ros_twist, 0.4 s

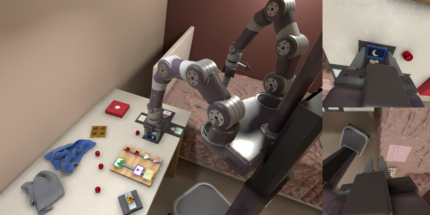R 345 -239 1036, 0 0 -100, 66 -75 0, 20. L 426 217 774, 0 0 -100, 86 51 0, 60. Base. Camera -216 736 1676, 58 -51 -63, -60 -79 9

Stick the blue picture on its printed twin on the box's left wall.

right_twist: {linear: {x: 0.000, y: 0.000, z: 0.000}, angular: {x: 0.00, y: 0.00, z: 0.00}}
right_gripper: {position: 0.020}
left_twist: {linear: {x: 0.000, y: 0.002, z: 0.013}, angular: {x: 0.00, y: 0.00, z: 0.00}}
left_gripper: {position: 0.025}
cmd_vel: {linear: {x: 0.000, y: 0.000}, angular: {z: 0.000}}
